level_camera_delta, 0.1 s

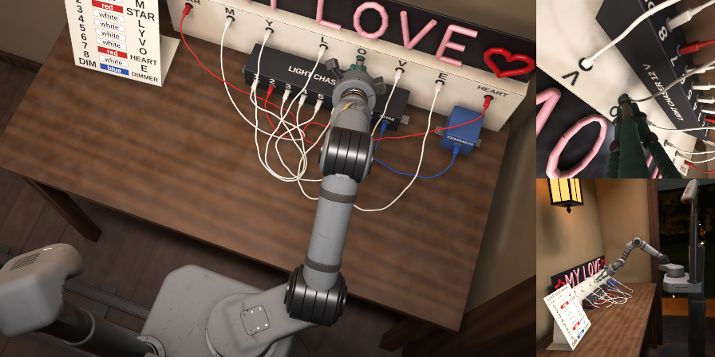R 216 1359 835, 17 57 80, -13 82 -55, 16. Base. Camera 1522, -1 93 36, 100 1 0

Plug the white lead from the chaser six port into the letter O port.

R498499504498507502493 B500500500
